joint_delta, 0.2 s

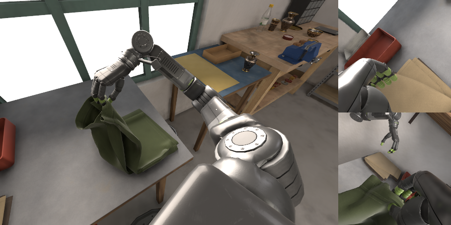R joints 51 47 -22 96 110 -87 -50, 456 -197 209, 2 37 -93, 5 93 37, 0, tips 17 47 120, 22 62 125, 4 61 125, -13 56 122, -28 58 109. L joints 22 56 3 124 70 -88 2, 413 311 151, 0 0 -100, -87 50 0, 62, tips 15 -9 125, 21 -85 126, 4 -86 125, -12 -86 122, -28 -88 109. Torso joints 249. Base. Head -48 45. Camera 85 -60 556, 41 -53 -74, -74 -67 6

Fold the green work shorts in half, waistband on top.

Rt503526484i498478491m500490496r500500500l500500500 L500500500500500500500501t500501500i501500500m500500500r500499500l500499500 B500500500
